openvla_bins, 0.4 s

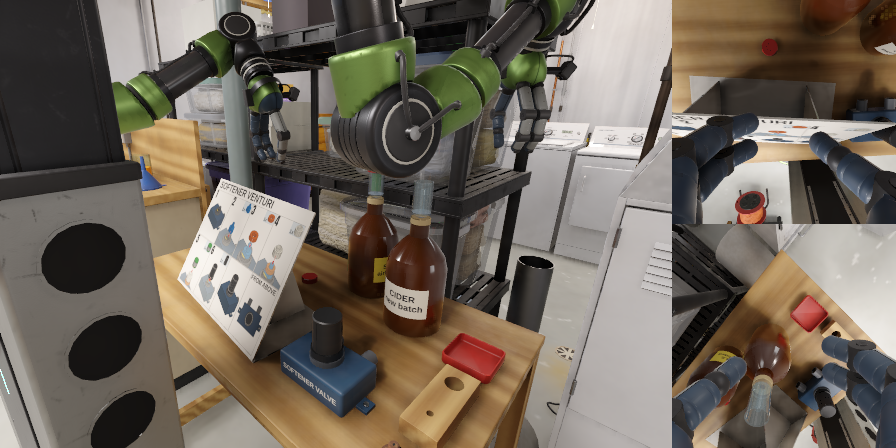R 306 -145 602, 0 95 31, 8 31 -95, 59, tips 0 -38 145, 12 37 146, -12 37 146. L -132 -148 731, 9 91 40, 62 26 -74, 39, tips 0 29 145, 12 -28 147, -12 -28 147. Base. Camera 453, 1 -95 -32

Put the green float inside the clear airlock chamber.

128 128 127 128 128 128 119 128 128 128 128 128 128 128 128 128 128 128 127 128 128 128 80 128 128 128 128 128 128 128 128 128 163 116 125
